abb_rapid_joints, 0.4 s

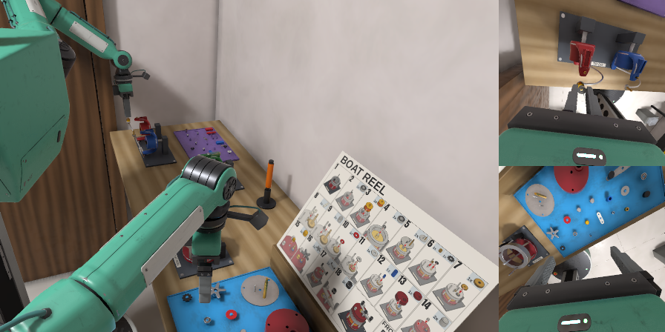R joints 69 53 -69 115 -100 98 -121, 518 -256 998, 0 0 -100, 0 -100 0, 110. L joints 57 129 -96 116 111 -52 -4, 168 634 938, 7 -20 -98, 35 -91 21, 16. Torso joints 681. Base. Camera 530 -764 1536, 9 86 -50, 100 -6 8
T_ROB_R: MoveAbsJ [69.1,53.4,-69.5,115.2,-99.6,98.2,-121.2], vmax, fine, tool0;
T_ROB_R: g_MoveTo 110.0;
T_ROB_L: MoveAbsJ [57.0,128.6,-96.2,116.1,111.0,-52.3,-4.1], vmax, fine, tool0;
T_ROB_L: g_MoveTo 15.8;
Set_torso [681.3];
Set_base [0.0,0.0,0.0];

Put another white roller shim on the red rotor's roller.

T_ROB_R: MoveAbsJ [69.1,53.5,-69.5,115.2,-99.6,98.2,-121.2], vmax, fine, tool0;
T_ROB_L: MoveAbsJ [57.0,128.2,-96.9,116.1,110.5,-51.4,-3.9], vmax, fine, tool0;
T_ROB_L: g_MoveTo 0.0;
Set_base [-0.1,0.0,0.0];
